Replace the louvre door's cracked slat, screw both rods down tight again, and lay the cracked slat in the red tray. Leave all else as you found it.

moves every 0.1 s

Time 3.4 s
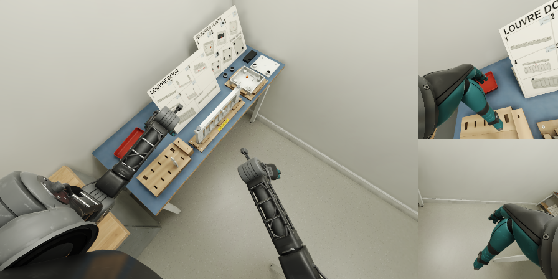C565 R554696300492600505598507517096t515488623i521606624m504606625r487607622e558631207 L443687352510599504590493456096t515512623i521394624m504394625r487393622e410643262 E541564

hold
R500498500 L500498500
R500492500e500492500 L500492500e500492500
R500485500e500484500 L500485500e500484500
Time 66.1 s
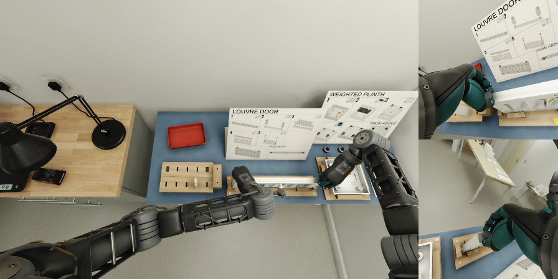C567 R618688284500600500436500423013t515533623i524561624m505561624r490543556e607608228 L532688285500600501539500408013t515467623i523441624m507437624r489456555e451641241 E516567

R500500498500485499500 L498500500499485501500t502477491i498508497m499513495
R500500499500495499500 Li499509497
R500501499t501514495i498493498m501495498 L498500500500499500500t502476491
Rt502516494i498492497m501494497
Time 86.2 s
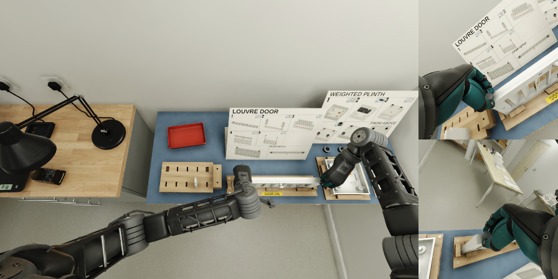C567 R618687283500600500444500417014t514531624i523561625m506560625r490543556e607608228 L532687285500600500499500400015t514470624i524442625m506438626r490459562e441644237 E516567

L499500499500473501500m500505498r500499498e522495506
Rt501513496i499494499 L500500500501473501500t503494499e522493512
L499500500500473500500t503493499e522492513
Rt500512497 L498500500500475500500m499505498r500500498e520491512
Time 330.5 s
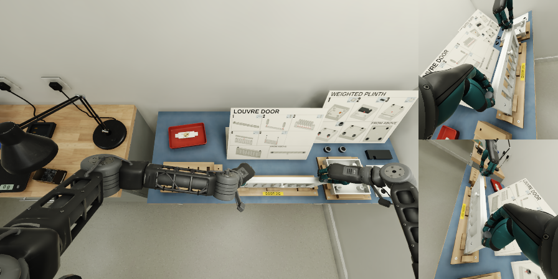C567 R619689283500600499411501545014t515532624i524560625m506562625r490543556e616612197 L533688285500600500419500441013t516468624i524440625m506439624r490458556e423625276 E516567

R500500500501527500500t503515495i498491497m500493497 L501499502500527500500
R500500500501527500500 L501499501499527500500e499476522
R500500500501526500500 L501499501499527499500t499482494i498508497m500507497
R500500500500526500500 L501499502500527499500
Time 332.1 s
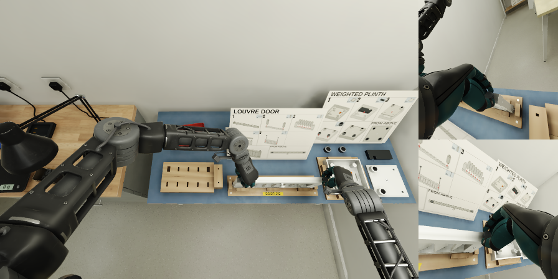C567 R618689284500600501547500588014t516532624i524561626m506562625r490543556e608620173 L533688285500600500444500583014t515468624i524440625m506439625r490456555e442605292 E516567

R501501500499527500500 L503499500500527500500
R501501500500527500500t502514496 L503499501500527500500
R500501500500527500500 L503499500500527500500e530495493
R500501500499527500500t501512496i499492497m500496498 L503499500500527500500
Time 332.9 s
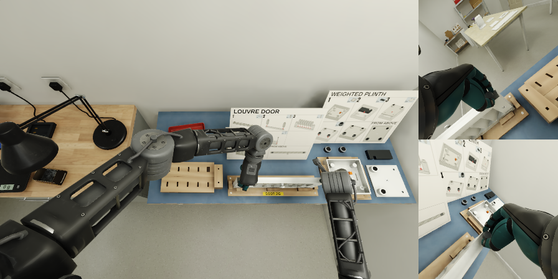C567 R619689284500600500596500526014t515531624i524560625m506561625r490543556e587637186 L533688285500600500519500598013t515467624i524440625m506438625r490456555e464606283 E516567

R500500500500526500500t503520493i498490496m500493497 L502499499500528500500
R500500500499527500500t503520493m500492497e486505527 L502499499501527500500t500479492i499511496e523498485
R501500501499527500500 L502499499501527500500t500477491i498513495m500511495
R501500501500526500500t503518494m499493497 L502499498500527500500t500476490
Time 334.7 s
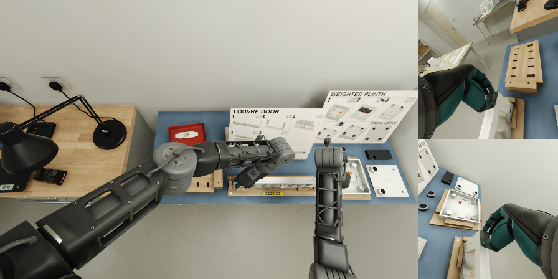C567 R619686284500600500594500467018t515529624i524562625m505563625r490543556e578640203 L533685285500600500572500569019t514470624i525438625m507436625r490456555e475605276 E516567

R500491500501443500500t500493500i500508500m500507500r500499505e535490442 L500491501500442500500i499491500r500501505
R499498499500442500500m501504500r500499506e538482445 L499498500500442500500t501504500i499494500m500496500r500501506
R500500499500442500500t500498500i499502500r500499505 L499500500500442500500r500501505
R500499500501442500500r500499505 L500500500499442500500r500501505e441520507
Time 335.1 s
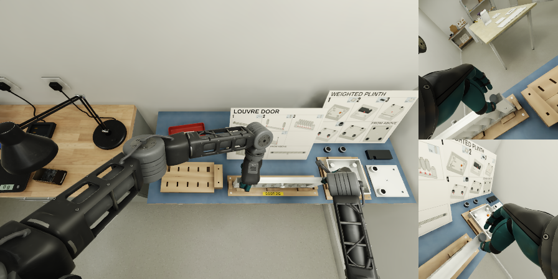C567 R619684284500600499587500549032t515523624i524570625m506570625r490541562e594633180 L533683285500600501495499600032t515477624i524430625m506429625r490458561e454612284 E516567

R500499500501441500500r500499504 L500500500499442499500r500502504
R500499500501446501500 L500500500500446499500
R501498501501454501500 L500500499500454499500r500501502
R502498501501459501500 L500500499500460499500r500500501
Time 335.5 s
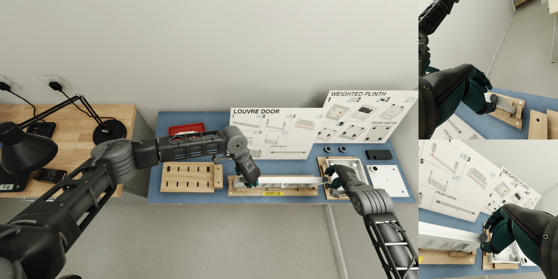C567 R618684283500600499526501597033t515523624i524570625m506570625r490540566e613614172 L533682285499600501426499568032t515477624i524430625m506429625r490460565e432619283 E516567

R502499501501463500500 L500501499500463499500e472516483
R502499501500466500500 L500501500500466499500
R502499500500468500500 L500501499500467500500
R502499502500468501500 L500500500500467500500
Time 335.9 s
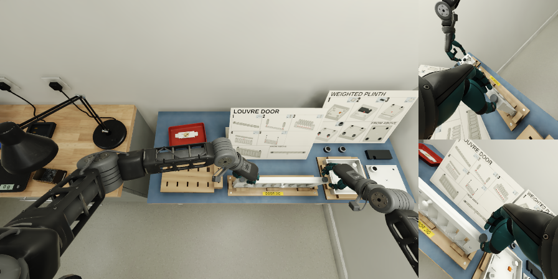C567 R618684283501600499474501597033t515523624i524570625m506570625r490540566e621603178 L533683285500600500402500521032t515477624i524430625m506429625r490460566e422625276 E516567

R501500501500465501500 L500500499500465500500
R500500501500461500500 L499500499500462500500
R500499501500458500500 L500500500500458500500
R500499500500451500500 L501500500500451500500
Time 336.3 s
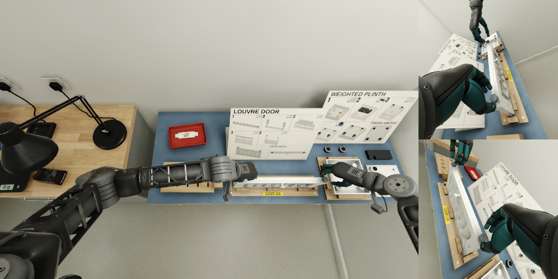C567 R619684284500600500427500568033t515523624i524570625m506570625r490540566e619608188 L533683285500600499406500466032t515477624i524430625m506429625r490460566e420633265 E516567

R500500500500446500500 L501501499501446500500
R500500501500445499500 L500501499501445501500e531522457
R500500501499446499500 L500500500501446501500
R500499501499446499500e489491553 L500499501501446501500e546509466
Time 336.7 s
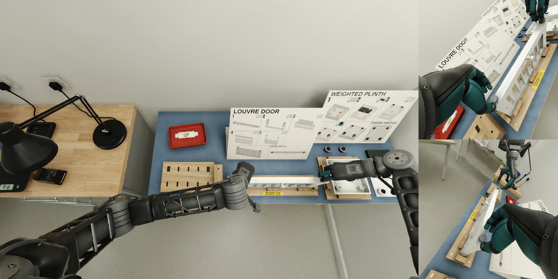C567 R619684284499600501400499495033t515523624i524570625m506570625r490541566e614610210 L533683285501600500459500409032t515477624i524429625m506429625r490460566e432642246 E516567

R500500500499446498500 L501501498500447501500e549502475
R502501500499452498500 L501502498500453501500e543494495
R501504500499461498500 L500504499500461502500e535490510
R501507500499470498500 L499506500500469502500e527489515
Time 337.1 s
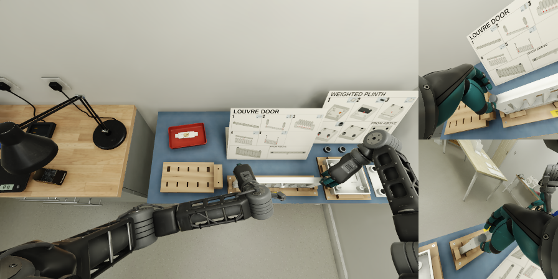C567 R619684284499600501427500432033t515523624i524570625m506570625r490541566e609607225 L533684285501600500527500404032t515477624i524429625m506429625r490460566e449641242 E516567

R501509499499477499500 L500508499500477501500e520491514
R500510500500487499500 L500509500500487500500e511493510
R500509500500495499500 L500510500e504496507
R499507499 L500507499e501498504
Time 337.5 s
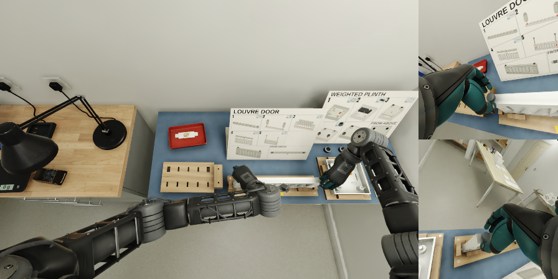C567 R620688284500600500444500417033t515523624i524570625m506570625r490541566e607607229 L533688285500600500548500412032t515477624i524429625m506429625r490460566e454639247 E516567

Le500500502
L500500500500500500500
R501500500
hold
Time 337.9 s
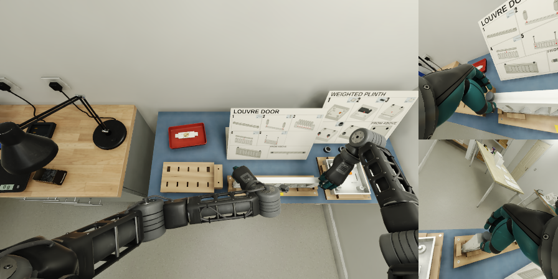C567 R619689284500600500444500417033t515523624i524570625m506570625r490541566e606607230 L533688285500600500548500412032t515477624i524429625m506429625r490460566e454638247 E516567

Rt500505500i500496500m500496500 Lt500496500i500504500m500505500
R500500500500501500500t500504500i500498500m500499500 L500499500500501500500t500495500m500503500
Rt502518495i499492498m500492497r500500499 Lt501484496i499507498m500508497r500500498e499499506
R500500500500502500500t500505500i500495500m500496500r500500501 L500500501500502500500t500497500i500504500m500505500r499500500
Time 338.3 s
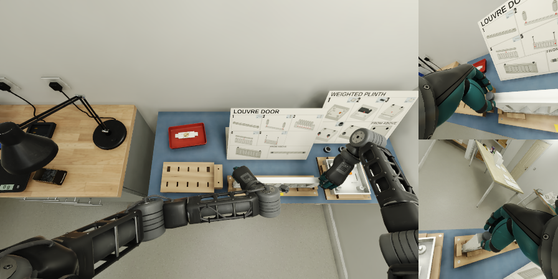C567 R620689284500600500443500418023t515529624i523567625m506567624r490541565e606607230 L533688285500600500547500412022t515470623i523434625m506434625r490460566e454638248 E516567

R500500501500502500500t500497501 L500500501500502500500t500502501r500500501e498497510
R499500500500503500500m500498502 L500500501500503500500t500505501m500502501r500500501e497497511
R499500500500506500500t500501500i500498500 L500500501500506500500i500503500m500503500e494497512
R501500499500514501500t502521493i499491497m499492496r500500498 L500500499500514500500t501490498i499504499m500505498r500500499e486497516
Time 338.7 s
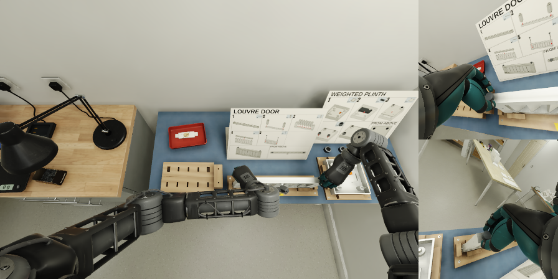C567 R619689284500600500438500421021t515527625i524563625m506562625r490540566e606608229 L533688285500600500542500409021t515473624i524437625m506438625r490460566e452637253 E516567

R501500499500522501500t504537484i498483493m499485492r500500497 L499500499500522500500t503471490i498512496m499512494r500500497
R501500499500526500500t505539480i497480492m499483490 L499501500500526500500t505458479i497519492m499519489
R500499499500527500500t506536482i497482492m499485492r500500497 L499500501500526500500t505460478i497519491m499519489r500500497e475496518
R500499499500527500500t507535483i496482493r500500497 L499500502500527500500t504461480i497519492m498519490r500500497
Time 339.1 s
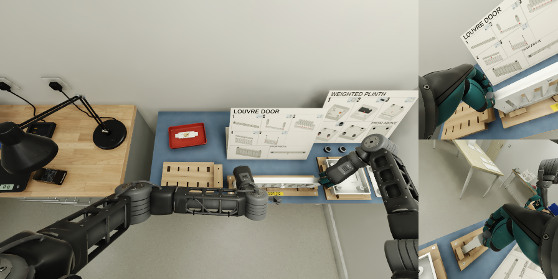C567 R620689284500600500415500448012t513533623i525561624m505560623r490541563e609609225 L532688285500600500508500400013t517468623i523440624m508440624r490460563e443636260 E516567

R500499499500527500500t506532485i496483494m500486494 L500500502499527500500t503464482i498518493m497518491
R499500499500527501500t506529487i497485494m501488494r500500497 L499500502499527500500t502467485i500518493m504512495r500500497
R499500499500527501500t506526490i498486495m501490496 L500500502500527500500t500471487i500516494m504507497r500499497
R499500499500527500500t505522492i498489496m501492497r500501497 L500500502500527500500t499475490i498513496m504505498
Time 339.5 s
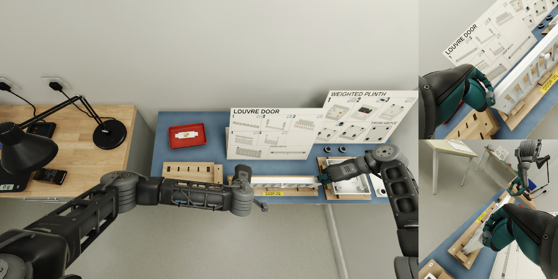C567 R620689284500600500401500485012t514533623i525560625m505560624r490541560e612611215 L532688285499600500468500405010t517467623i525439625m504444623r490459559e433633266 E516567

R499500499501527500500t505520493i497490496m501493497r500501497 L502500501500527499500t498479492i497510496m501504498r500499497
R499500499501527500500t505517494i497492497m500494498e509500470 L502500501500527499500t497484494i498508497m501503499
R499500499500526501500t504516495i498493497m500495498r500501498 L502500501500527499500t497487496i498506498m501502500r500499498
R499500499500526501500i498492497 L501500501500527500500i498507498
